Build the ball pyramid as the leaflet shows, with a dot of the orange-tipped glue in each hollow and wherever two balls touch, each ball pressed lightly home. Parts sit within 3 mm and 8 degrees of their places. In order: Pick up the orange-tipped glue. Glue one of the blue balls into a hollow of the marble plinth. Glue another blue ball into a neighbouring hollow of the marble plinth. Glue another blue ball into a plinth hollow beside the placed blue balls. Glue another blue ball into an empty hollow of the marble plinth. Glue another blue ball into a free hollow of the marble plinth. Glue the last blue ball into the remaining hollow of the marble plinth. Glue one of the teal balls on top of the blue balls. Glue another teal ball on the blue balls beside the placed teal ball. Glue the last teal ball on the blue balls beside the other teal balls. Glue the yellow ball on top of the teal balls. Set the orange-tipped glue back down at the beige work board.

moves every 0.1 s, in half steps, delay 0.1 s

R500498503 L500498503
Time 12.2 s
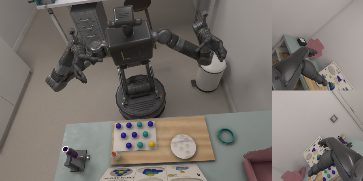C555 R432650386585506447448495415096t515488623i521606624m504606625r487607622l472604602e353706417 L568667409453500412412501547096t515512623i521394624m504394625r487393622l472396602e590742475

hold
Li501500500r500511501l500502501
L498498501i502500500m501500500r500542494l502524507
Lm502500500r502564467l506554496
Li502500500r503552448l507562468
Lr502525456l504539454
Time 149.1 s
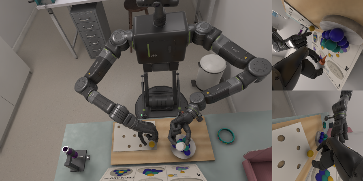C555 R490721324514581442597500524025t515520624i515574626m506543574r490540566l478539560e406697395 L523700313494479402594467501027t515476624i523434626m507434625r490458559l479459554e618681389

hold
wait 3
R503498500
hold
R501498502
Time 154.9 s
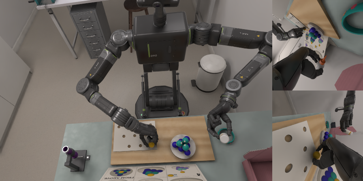C555 R490729324514581442597500524014t515526624i516567625m506543572r490540564l479539558e407700396 L567696320501490400591459505027t515476624i523434626m507434625r490458559l479459554e643670420

Ri501489497m500500497r500500497l500500498
R497498502m500500497l500500498
Rm500500497r500500497l500500498 L498498501
R497498502
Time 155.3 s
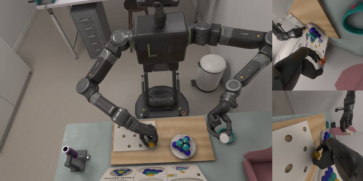C555 R490729324514581442597500524014t515527624i516566625m506543569r490540561l479540555e407700396 L566696320501490400591459505027t515476624i523434626m507434625r490458559l479459554e643670420

Rm500500497r500501497l500501498
hold
Rm500500497r500501498l500501498
hold
R498486501m500501498r500501498l500501498
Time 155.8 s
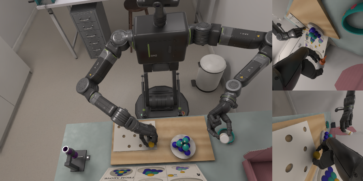C555 R490729324514581442597500524014t515527624i516566625m507544564r490541558l478541552e406700396 L567696320501490400591459505027t515476624i523434626m507434625r490458559l479459554e643670420

R497466502
R501438502e501470489
R508412501m500501500r499502499e505456481
R534404498500502500500e522452467
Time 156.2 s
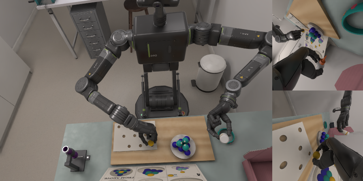C555 R490721323514581442597500524014t515526624i516566625m507544563r490542556l478542551e406698395 L566696320501490400591459505027t515476624i523434626m507434625r490458559l479459554e643670420

R573418495499504498500e548460451
R607440494497508500500
R625458493497508500500
R625468493497508500500
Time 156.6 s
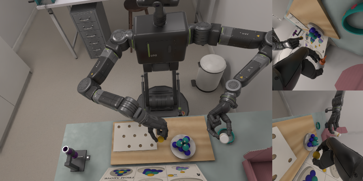C555 R505707322512580441598500520014t515526624i516566625m507545563r489543556l478542551e414690387 L566697320501490400591459505027t515476624i523434626m507434625r490458559l479459554e643670420

R617480493496508498500
R590494495496508498500
R554514498
R521522501
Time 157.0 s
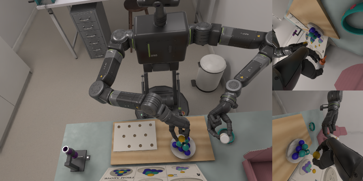C555 R527704320509579440599500515014t515526624i516566625m507545563r489543556l478542551e432687378 L567697320501490400591459505027t515476624i523434626m507434625r490458559l479459554e643670420

R504518502
hold
R498500501
hold
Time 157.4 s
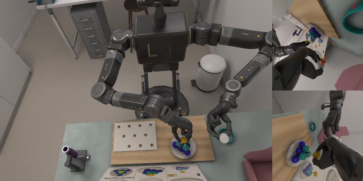C555 R528707320509579439599500515014t515526624i516566625m507545563r489543556l478542551e434688378 L566696320501490400591459505027t515476624i523434626m507434625r490458559l479459554e643670420

hold
hold
R500512503
R501526502
R501532502
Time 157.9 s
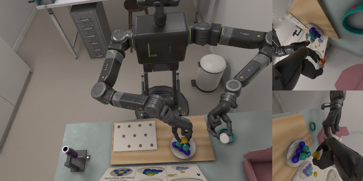C555 R528708320509579439599500515014t515526624i516566625m507545563r489543556l478542551e434689378 L567696320501490400591459505027t515476624i523434626m507434625r490458559l479459554e643670420

R501526502
R498518501
R498512501
R497510502
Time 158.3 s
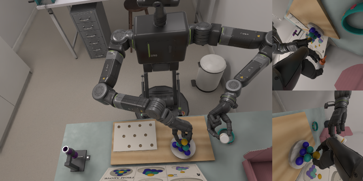C555 R529714320509579439599500515014t515526624i516566625m507545563r489543556l478542551e434692379 L567697320501490400591459505027t515476624i523434626m507434625r490458559l479459554e643670420

R498510504
R498508504
R500506503
R498506501
